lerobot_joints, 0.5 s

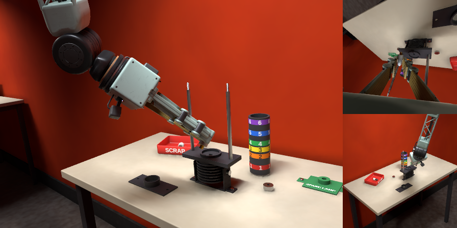R joints -31 49 116 -96 46 -36, 819 196 173, 59 -47 -65, 46 86 -21, 20. Torso joints 153. Camera 296 -209 378, 70 67 -22, 67 -73 -9
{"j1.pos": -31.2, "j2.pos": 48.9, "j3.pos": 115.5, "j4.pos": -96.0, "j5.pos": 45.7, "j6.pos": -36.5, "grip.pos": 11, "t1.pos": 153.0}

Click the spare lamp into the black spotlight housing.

{"j1.pos": -30.2, "j2.pos": 59.1, "j3.pos": 124.5, "j4.pos": -134.5, "j5.pos": 78.6, "j6.pos": -10.2, "grip.pos": 0, "t1.pos": 152.9}
